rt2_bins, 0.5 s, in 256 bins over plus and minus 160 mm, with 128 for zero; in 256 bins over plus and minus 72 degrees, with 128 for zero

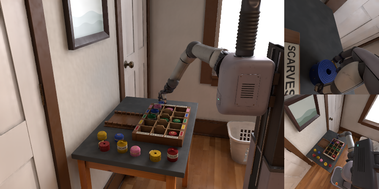R 380 -626 27, 1 -1 -100, 61 -80 1, 34, tips 12 8 105, 12 71 106, 5 37 62, -8 34 55. Base. Camera 281 902 679, 14 -92 -36, -99 -15 -2

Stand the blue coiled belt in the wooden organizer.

0 128 130 161 128 128 128 199 128 135 127 128 121 126 128 128 125 128 127 126 128 128 128
